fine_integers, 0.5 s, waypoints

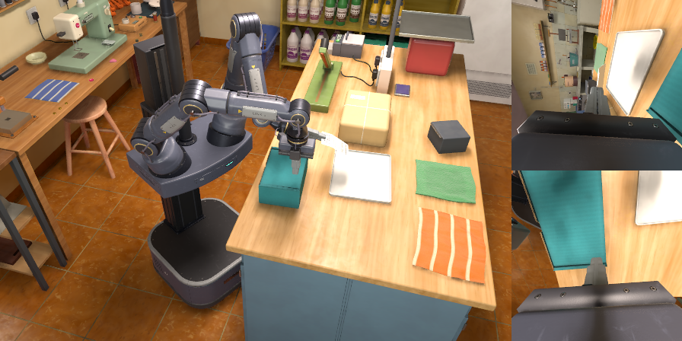R 537 61 991, 0 0 -100, 83 56 0, 0. L 494 238 1012, 74 60 -29, -22 -19 -96, 0. Base. Camera 1273 -768 1938, -57 50 -65, 67 74 -2
53698,6050,99116,-14657,-27756,31,0,49364,23831,101205,-17333,8088,-6163,9,0,0,0

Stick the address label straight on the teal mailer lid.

53691,5978,99131,-14660,-27761,22,22,41684,6593,100670,-16194,8478,-6950,77,8,1,-5
